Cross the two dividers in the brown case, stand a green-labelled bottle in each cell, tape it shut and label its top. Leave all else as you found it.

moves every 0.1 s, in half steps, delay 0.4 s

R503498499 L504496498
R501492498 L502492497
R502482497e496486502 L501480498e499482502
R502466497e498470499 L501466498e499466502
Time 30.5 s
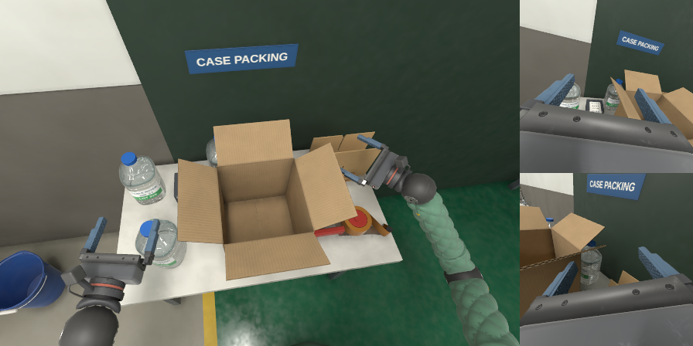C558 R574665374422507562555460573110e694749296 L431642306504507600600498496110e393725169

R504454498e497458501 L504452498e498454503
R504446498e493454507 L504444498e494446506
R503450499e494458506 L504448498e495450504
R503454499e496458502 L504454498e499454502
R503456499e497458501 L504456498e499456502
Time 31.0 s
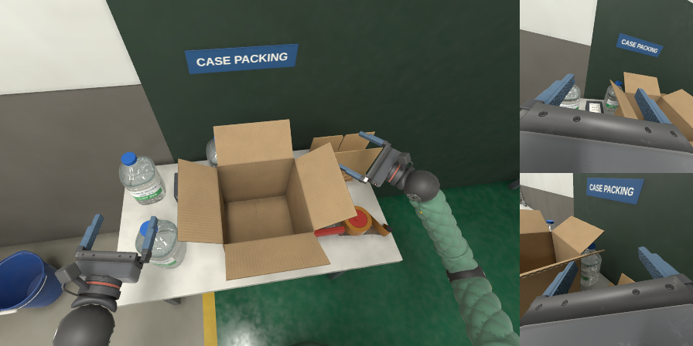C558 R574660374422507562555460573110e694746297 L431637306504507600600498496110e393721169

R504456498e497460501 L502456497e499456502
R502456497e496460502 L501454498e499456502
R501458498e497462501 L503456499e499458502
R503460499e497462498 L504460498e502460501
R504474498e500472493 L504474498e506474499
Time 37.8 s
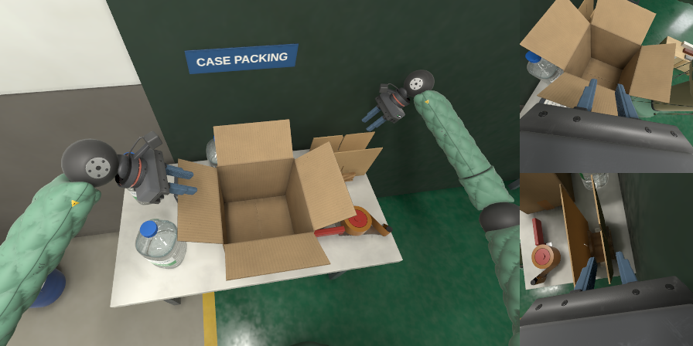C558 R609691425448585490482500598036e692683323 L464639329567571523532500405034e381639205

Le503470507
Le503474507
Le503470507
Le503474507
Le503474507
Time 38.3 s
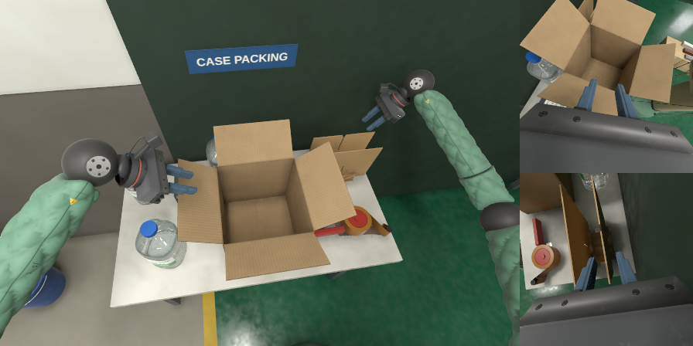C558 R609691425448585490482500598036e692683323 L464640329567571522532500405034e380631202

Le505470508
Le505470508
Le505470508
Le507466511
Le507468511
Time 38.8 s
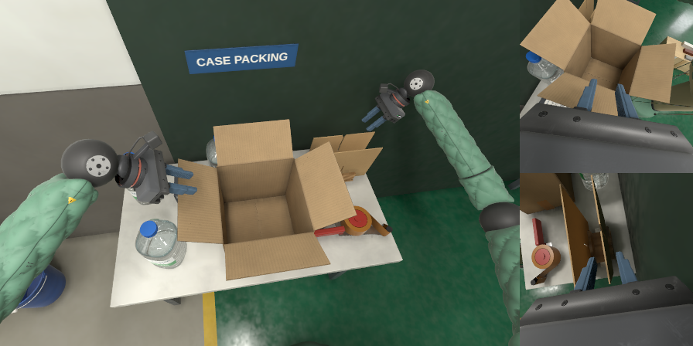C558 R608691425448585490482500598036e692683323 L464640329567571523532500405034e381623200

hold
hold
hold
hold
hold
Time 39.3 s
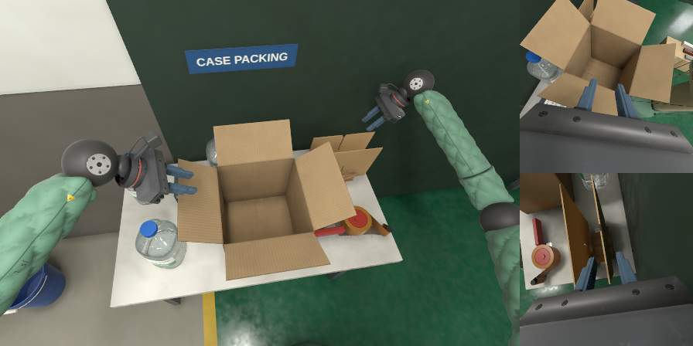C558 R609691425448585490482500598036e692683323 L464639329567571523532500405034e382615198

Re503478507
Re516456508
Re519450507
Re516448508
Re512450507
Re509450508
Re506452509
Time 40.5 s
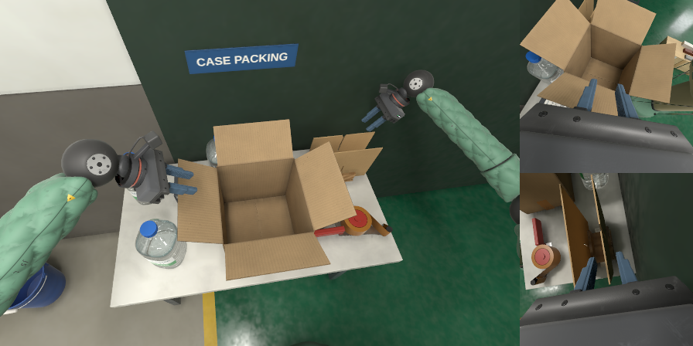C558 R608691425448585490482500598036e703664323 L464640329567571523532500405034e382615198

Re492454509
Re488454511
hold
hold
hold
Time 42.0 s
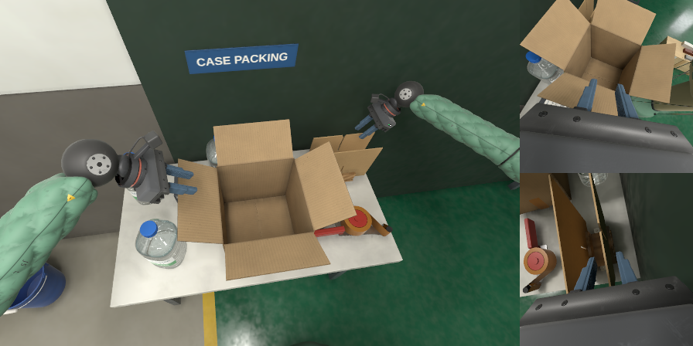C558 R604702423448585491483500599036e706646324 L464640329567571523532500405034e382615198

R501496498500500500464
hold
hold
hold
hold
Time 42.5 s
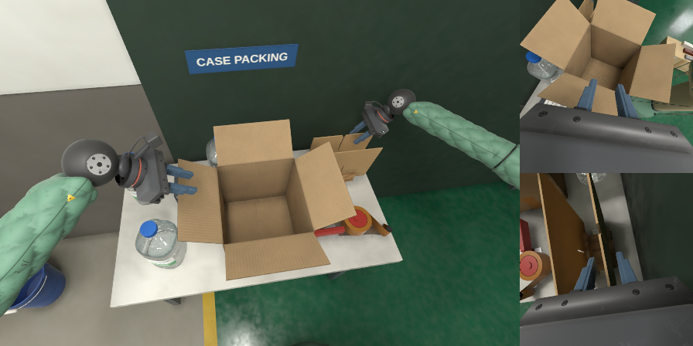C558 R601707423448585492484500599036e705649325 L464639329567571523532500405034e382615198

hold
hold
R501496498
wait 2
R501470498
R501442498
R502420497
R502414497
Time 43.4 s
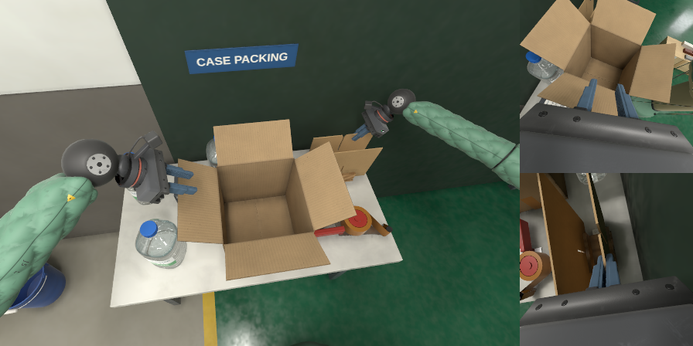C558 R601707423448585492484500599003e705649325 L464639329567571523532500405034e382615198

R501400498
R501394498e483460513
R501390498e479458515
R501390498e477458514
R501392498 Le504496517
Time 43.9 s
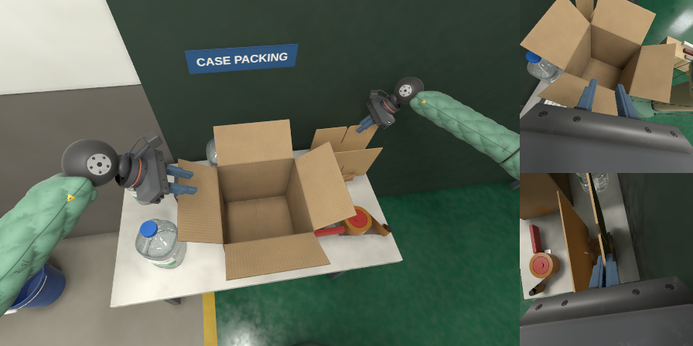C558 R601692423448585492484500599003e706643324 L464639329567571523532500405034e382615198

R501384498
R502386497
R502394497
R501388498
R499390494
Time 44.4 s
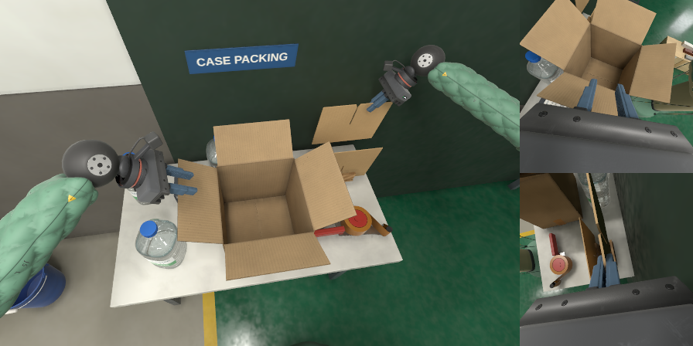C558 R601664423448585492484500599003e705631325 L464640329567571522532500405034e382615198

R490392486
R480396476
R465408462
R450420448e471464508
R438442438e478472505
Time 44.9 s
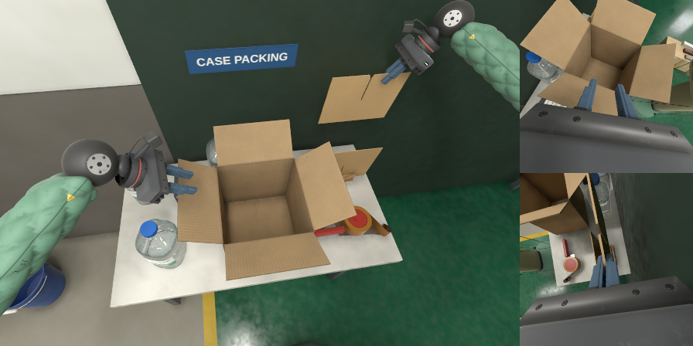C558 R601634422448585492484500599003e701619326 L464639329567571523532500405034e382614198

R431464429e478482510
R426486426e479494511
R423498424e483498508
R425504423
R425506423
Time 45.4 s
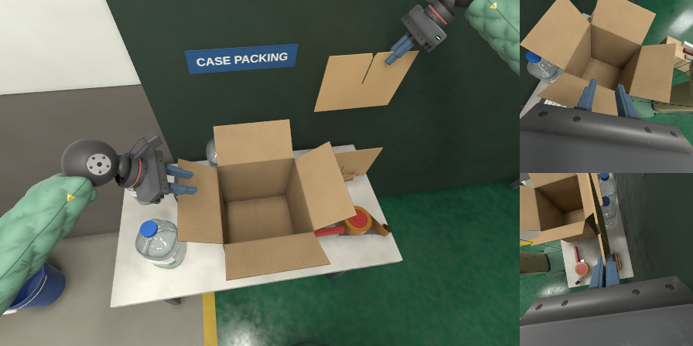C558 R589611411448585492485499599003e697609326 L464639329567571523532500405034e382614198

R425508423
R427508424 L506492499
R427508424e467494515 L521476504500502504500
R425508423e462490516 L540456511499506509500
R427508424e455490519 L558436517498510511500
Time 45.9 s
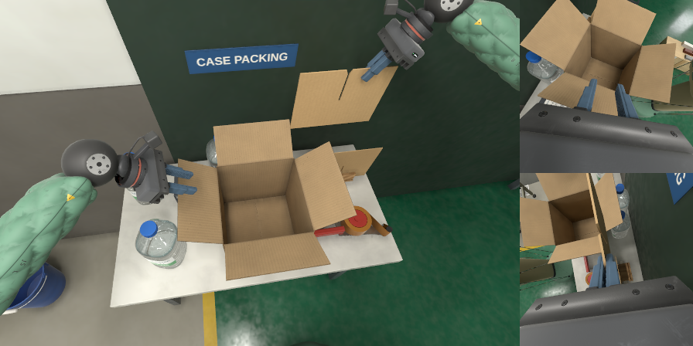C558 R568611391448585492485499599003e695607327 L464640329567571523532500405034e382614198

R427510424e455492519 L569424522497510512500
R426508426e450492520 L573418522496510514500
R425508423e445490520 L573416522498512515500
R425508423e443490519 L570418520499510513500
R425506423e439486519 L570418520497510512500
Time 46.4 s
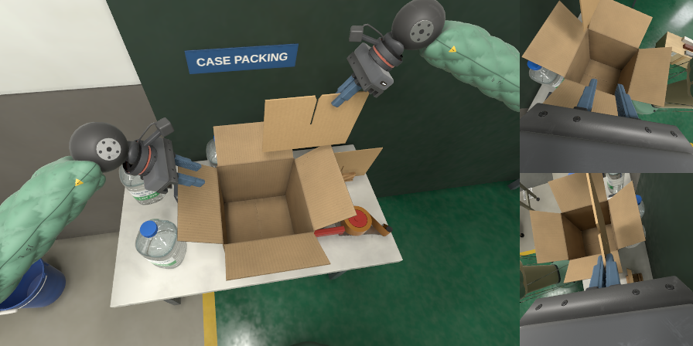C558 R546614370448585492484499599003e688604329 L471631331564574519528500404034e384607206

R437504435 L560430516498508511500
R453502450 L548446513499508509500
R479502473 L528470508
R495498490 L512488503499502502500
hold
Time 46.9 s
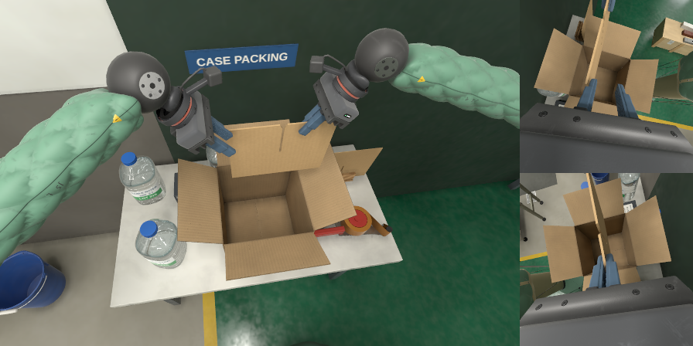C558 R525617350448585492484500599003e675599333 L489610338556582511519500402034e395588225

hold
hold
hold
R506496499 L507496497
R506496499
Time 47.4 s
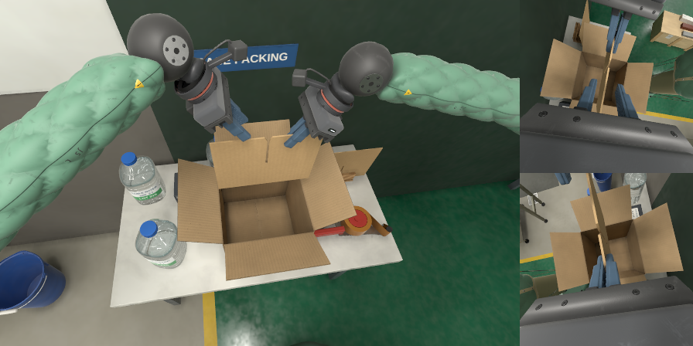C558 R519618344448585492484500599003e670597334 L496603340552585508515500401034e401582231

hold
hold
hold
L513512498
L523526500
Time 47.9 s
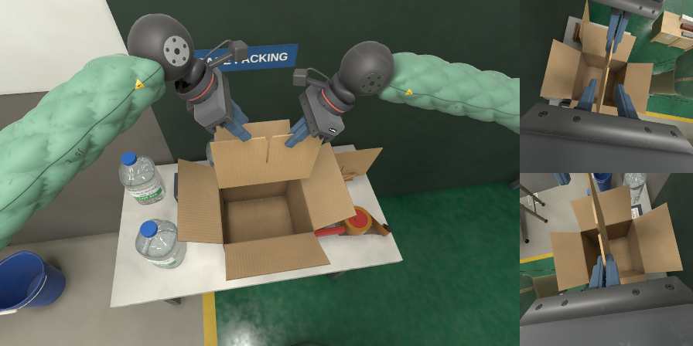C558 R519618344448585492484500599003e671597334 L496603340553585508515500401034e401582231

L531536503502498501500
L534538502
L531534500e509506524
L522526499e508504521
L512512500
hold
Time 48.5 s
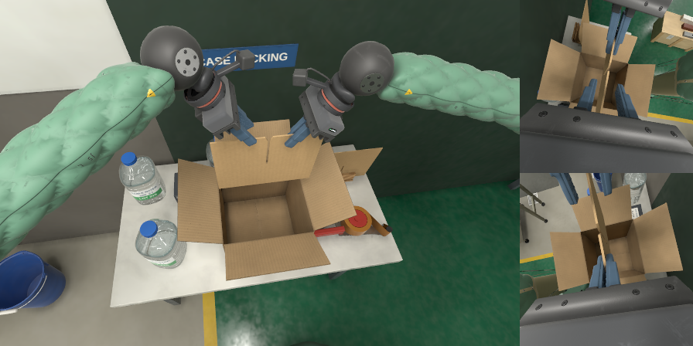C558 R519618344448585492484500599003e671597334 L499608341552585508515500401034e401584233

hold
L502496497500500500466
hold
hold
hold
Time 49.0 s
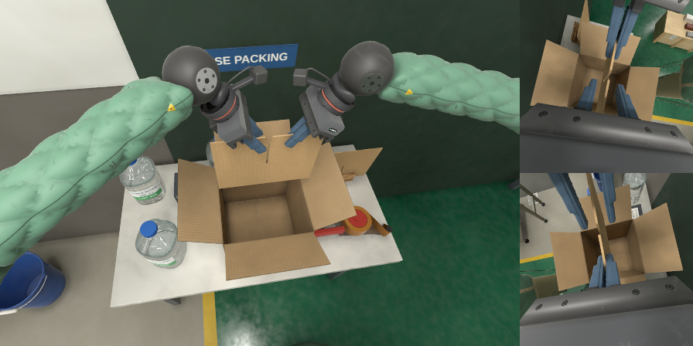C558 R519618344448585492484500599003e671597334 L504615341552585509516501401034e401584235

R504496498500502500531
hold
hold
R503498499
hold
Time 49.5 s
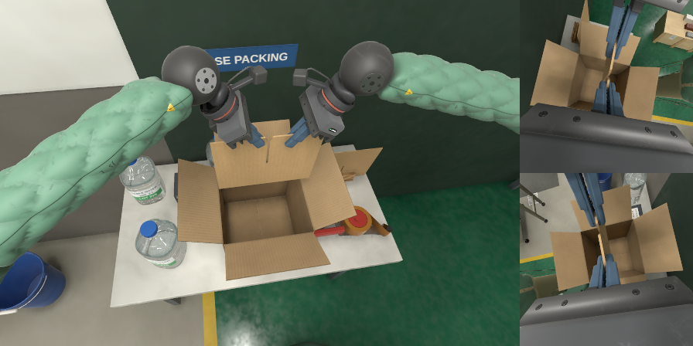C558 R519618344448585492484500599003e671597334 L504615341552585509516501401003e401584235

hold
hold
hold
R515474498
R531450503 L504502498500498500500
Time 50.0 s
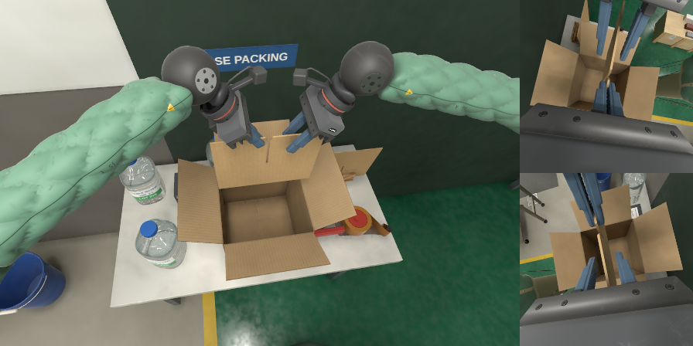C558 R519618344448585492485500599034e671597334 L504615341552585509516501401003e401584235

R553446517 L505524496500490500500
R571464530 L503550495500482500500
R580496545500498500500e550526488 L500578496500476500500e489522495
R582528553 L500598496500472500500e489522495
R582546558 L502606497500480500500e490530505
R580548557 L501606498500496500500e493538519
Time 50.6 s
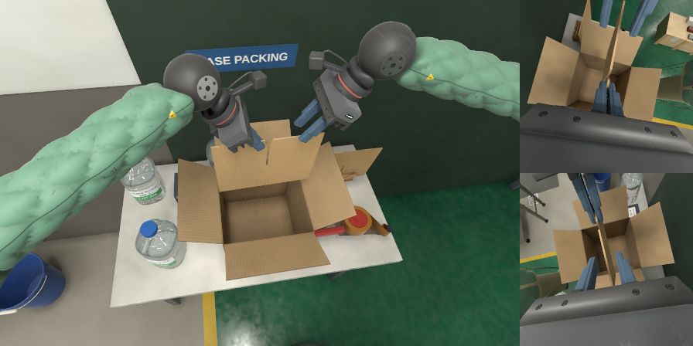C558 R527610347448585492485500599034e675595332 L504619341552585511521500402003e401585234

R578548556499500497500 L500606500500510500500e495548530
R579548554 L500606500500518500500e497554538
R576552552 L502602501500522500500e501554543
R576558552 L502606501500522500500e503556544
R571564549501498498500 L500608500500518500500e506554544
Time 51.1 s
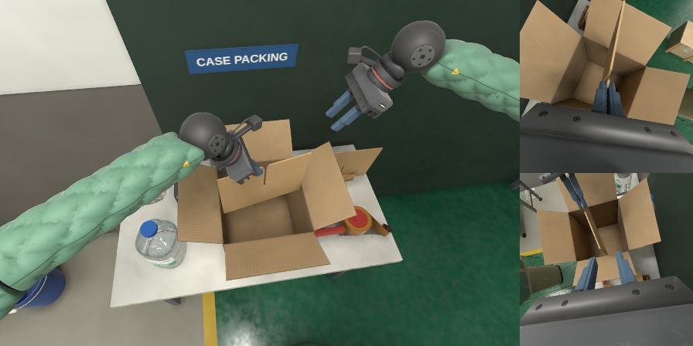C558 R549619362448585492484500599034e691604328 L504647341550585518534500406003e397591232

R566564546 L501604498500510500500e505550538
R562568544 L501602498502504501500e505548534
R562576541 L499602497e506548532
R560580540 L499590497500500500500e507542530
R556578539 L501566498
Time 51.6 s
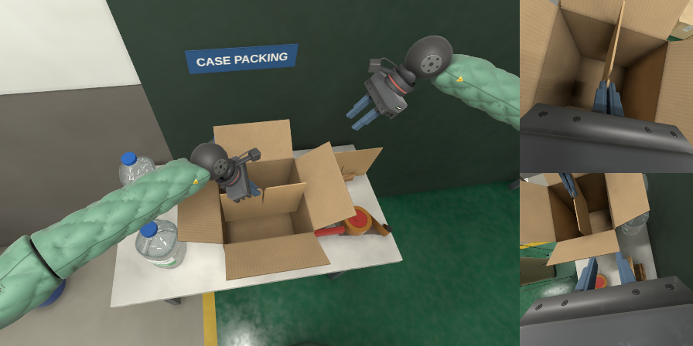C558 R568635377449586491483500599034e704615323 L503676342553585509516500401003e396605239

R556578539501500498500 L501546498
R554578538 L499530497
R556580539501498498500 L499514497
R556580539e503532499 L499502497
R556580539
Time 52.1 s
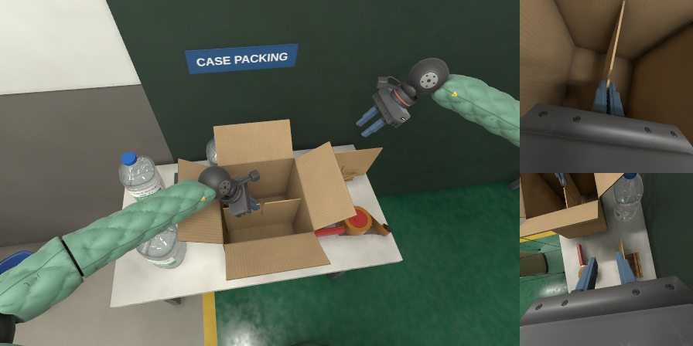C558 R585657389449586491483500599034e713626319 L504700342553585508515500401003e396615244

R553574536
R546566531501500498500
R535548524
R517524511
hold
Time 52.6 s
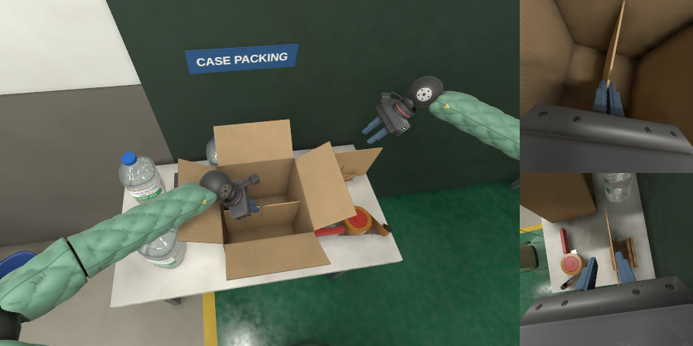C558 R600679400450586491482500598034e718635316 L504704342552585508515500401003e396617245

hold
hold
hold
R497496498
R492496497 L497498498
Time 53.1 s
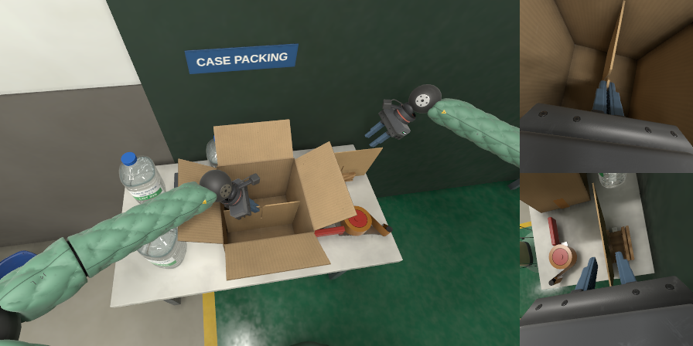C558 R607689405450586491482500598034e719640315 L504704342552585508515500401003e396617245

hold
hold
hold
R492518495
R481540493
R475554491e473522521 L498498499
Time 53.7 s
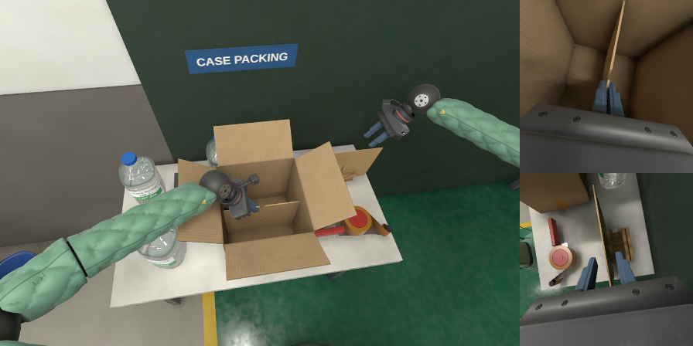C558 R606689405451586491482500598034e718640315 L503704342552585508515500401003e396618245

R472558492e473520521
R475550491
R478536493
R488512497
hold
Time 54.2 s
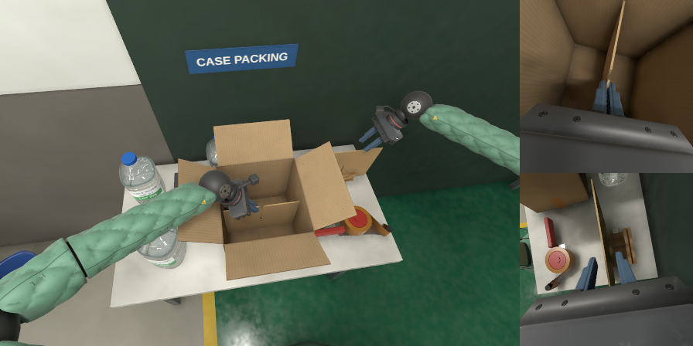C558 R602697404451586491482500598034e717642316 L503704342552585508516500401003e396617245

hold
R499496497500500500466
hold
hold
hold
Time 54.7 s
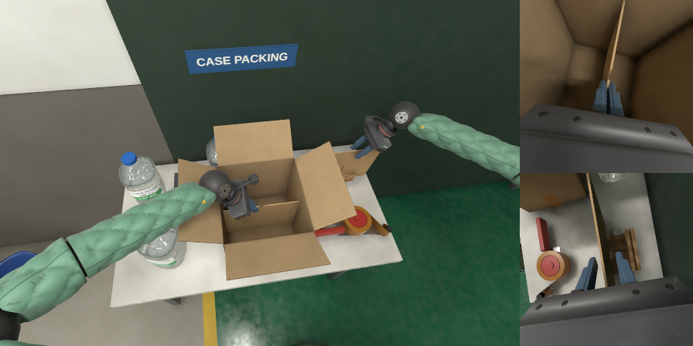C558 R598706403451586491482500598034e715645318 L503704342552585508515500401003e396617245

hold
hold
hold
hold
R501470498
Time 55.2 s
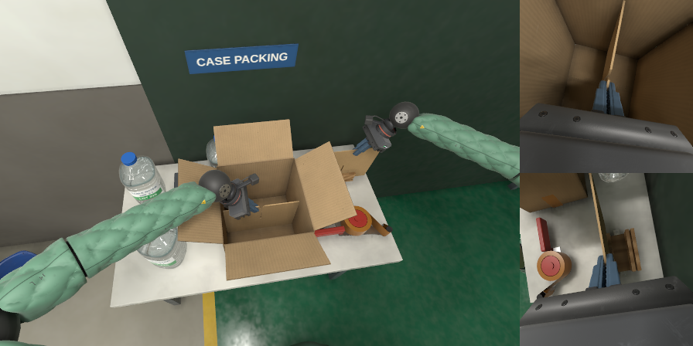C558 R598706403451586491482500598003e715645318 L503704342552585508515500401003e396617245

R501442498
R499418497503500499500
R498410496
R498398499502504501500e489466510
R498392499500508500500e489460510 Le508504514
R498390499500510500500e488460509
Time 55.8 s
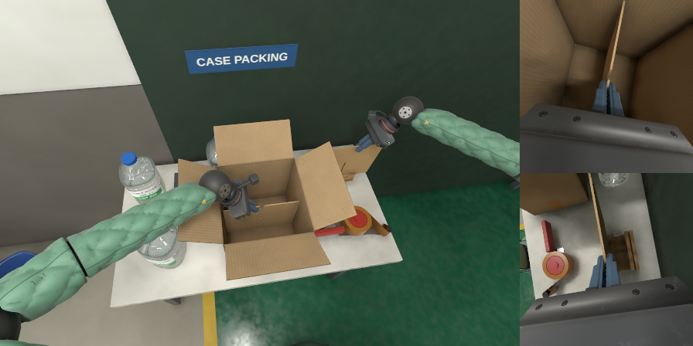C558 R598698403451586491482500598003e715643318 L503704342552585508515500401003e396617245

R499390497500508500500
R500384500500510500500
R498386499500510500500
R499390497500510500500
R499392497500510500500e478458512
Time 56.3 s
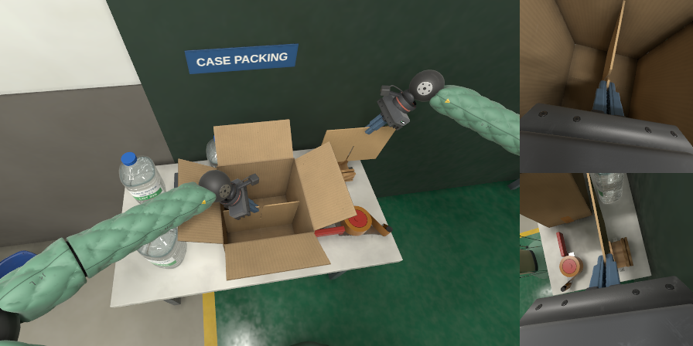C558 R598671403450586495488499599003e716633317 L503704342552585508516500401003e396617245

R498386499500510500500e476454511
R497390498500510500500e473458514
R489390491500514500500e475458510
R477402481500518500500
R455432467500526500500
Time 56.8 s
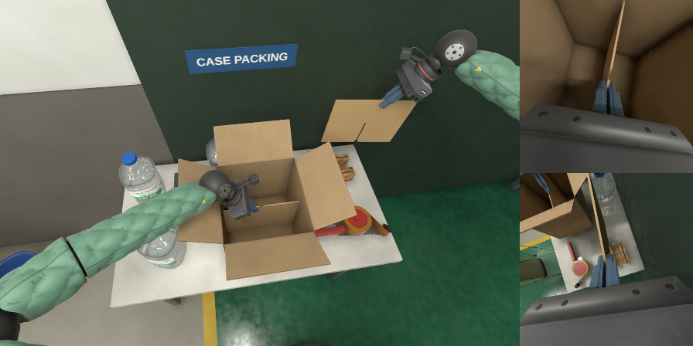C558 R598641403450587499498500600003e715622317 L503704342552585508515500401003e396617245

R435466453500534500500
R425484446502536501500
R424488444502536501500e475472510
R426490445500538500500e469464512
R430492447500538500500e463466514
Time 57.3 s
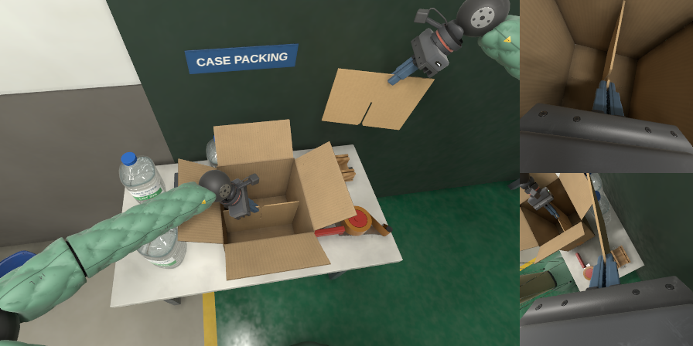C558 R591617399451587508517500599003e711610317 L503704342552585508515500401003e396617245

R430492447499538502500e456466517
R433492449499536502500e453464518
R436490448500536500500
R436492448500536500500
R434492447500538500500
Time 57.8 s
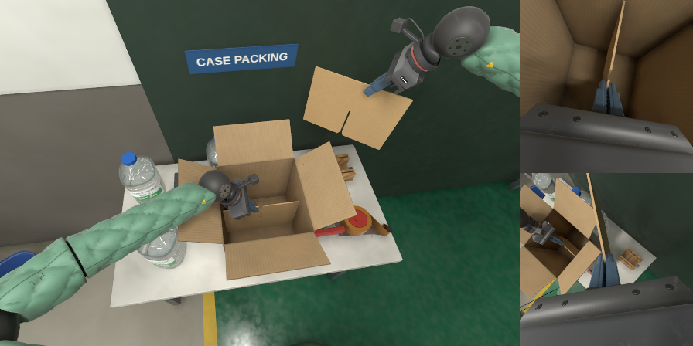C558 R571615384457586526550499586003e706601318 L503704342552585508515500401003e396617245

R434492447500538500500
R434492447500538500500e421450517
R438492448500538500500e416448514
R436490444500538500500e410450512
R437492447500536500500e405454512
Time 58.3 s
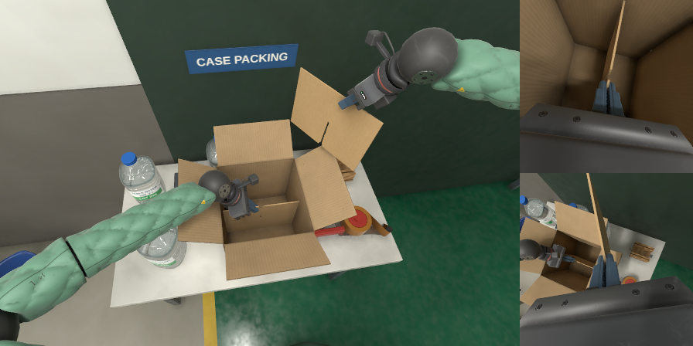C558 R553614371468586539577500564003e693589321 L503704342552585508515500401003e396617245

R435492445499538502500e400454509
R437492447499538502500
R434492443500536500500
R434494440500536500500
R434510443502536501500
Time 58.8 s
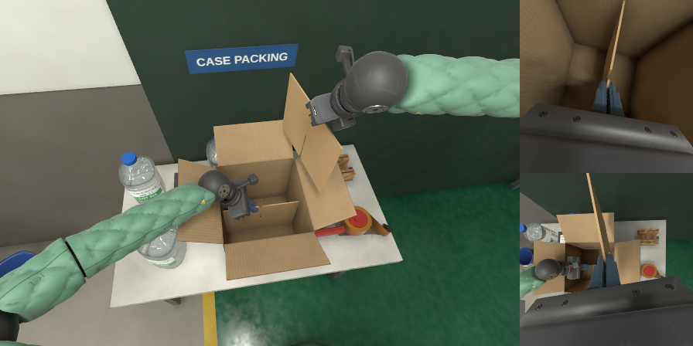C558 R534612356484586548594500533003e671573323 L503704342553585508515500401003e396617245

R441532447502532501500
R461564464500522500500e423508511
R484586483e454530521
R500582496499502502500e476540527
R506566499e482536524
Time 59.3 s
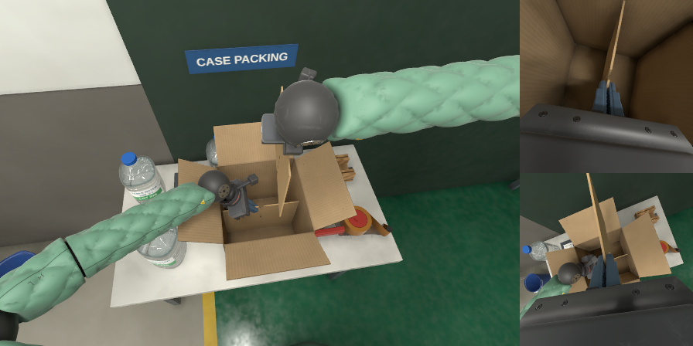C558 R515614341501586551600500499003e644561322 L503704342553585508515500401003e396617245

R504534498
hold
hold
hold
hold
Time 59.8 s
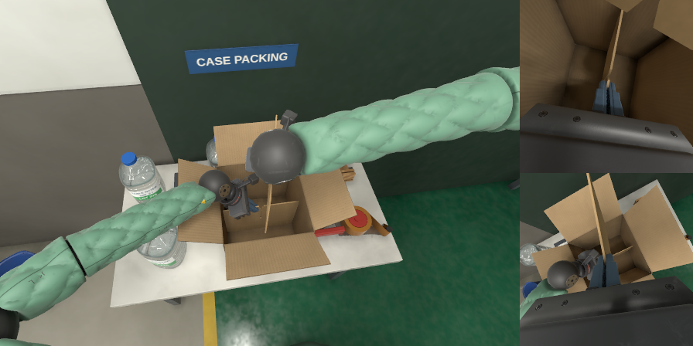C558 R512634339504586550600500491003e634565325 L503704342552585508515500401003e396617246

hold
R506498499
R507498500
R507498500
hold
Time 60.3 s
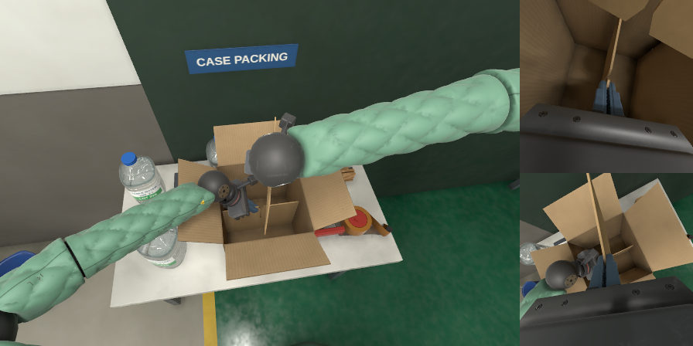C558 R511634338504586550600500492003e633565325 L503704342553585508516500401003e396617246

hold
R501500498
R489520495
R478542493500494500500
R483558494500482500500
R493564496500470500500
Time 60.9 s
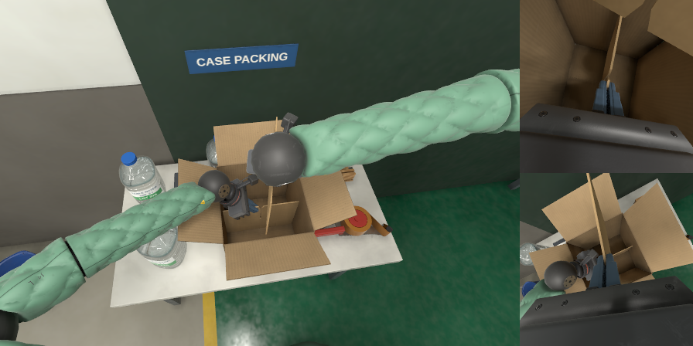C558 R512634338504586550600500492003e634566325 L503704342553585508515500401003e396617246

R502556497502470501500
R505550496502476501500
R505540496500486500500e499530516
R502540497e492528514
R501538498e487528513
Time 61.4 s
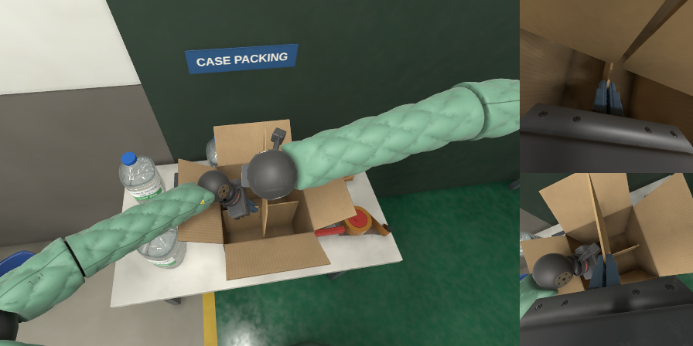C558 R508646338498586550600500504003e631572329 L503704342553585508516500401003e396617246

R501540498e486532515
R503550499e485536517
R504564498e483542520
R504568498e483544520
R503572499e478550520 L504496498500500500519
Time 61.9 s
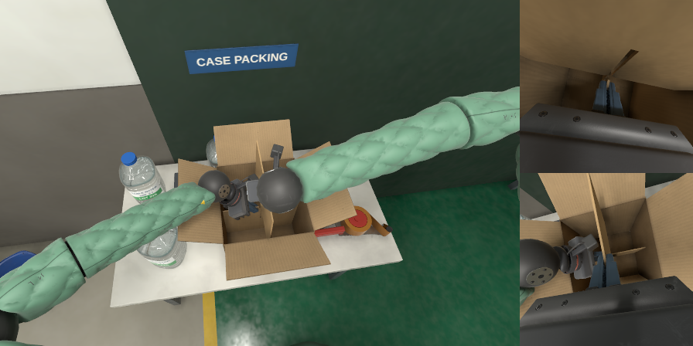C558 R508659337492586550599500516003e632579333 L503704341553585508516500401003e396617245

R501568498e479548518
R502556497e483542516 L501496498
R502532497e488530511
Re496518507
hold
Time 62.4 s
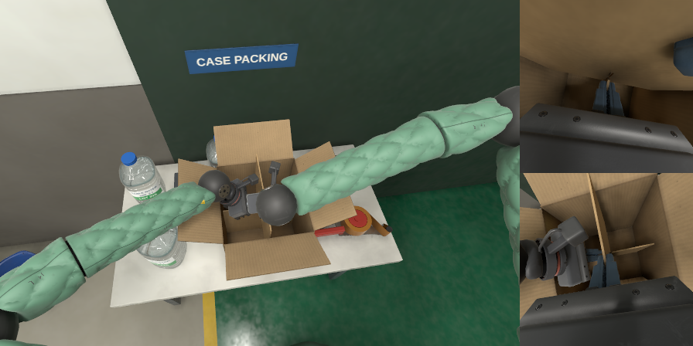C558 R508677338492586550599500516003e629588337 L503704342553585508515500401003e396617246

hold
hold
R503498499
hold
hold
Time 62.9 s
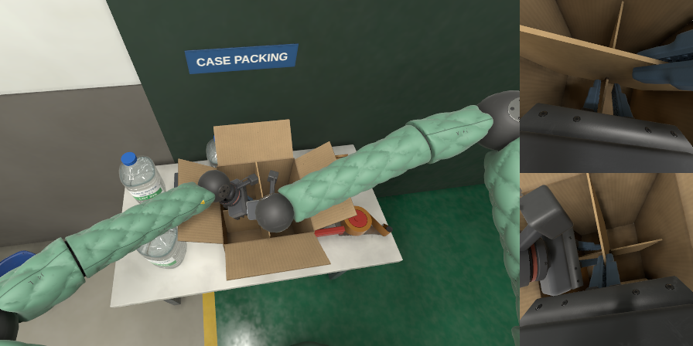C558 R508686337492586550599500516003e627592338 L503704342553585508515500401022e396617245

hold
hold
hold
R500496496 L506496499
hold
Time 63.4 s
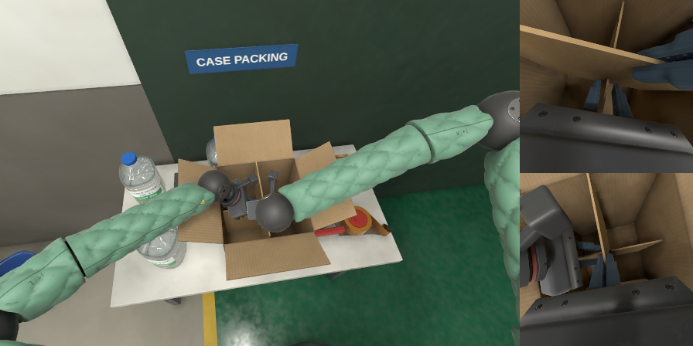C558 R508686338492586550599500516003e627593338 L503704342553585508516500401022e396617245

hold
hold
R501516498 L504472498
R501538498 L501446498
R504552498e485536512 L492424497
R504558498e483540513 L483410497500500500516
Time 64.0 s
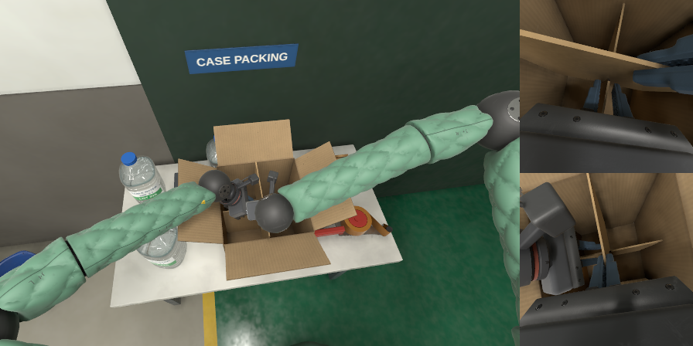C558 R508685337492586550599500516003e627592338 L503704342553585508515500401022e396617246

R506564501e469540512 L479388499499494502500
R503564502e453538508 L470378503497486505539
R499538497e479532508 L455394508497482501500
R501524498e491526506 L450404512498482499516
R503512499e497518505 L436418519500480500500
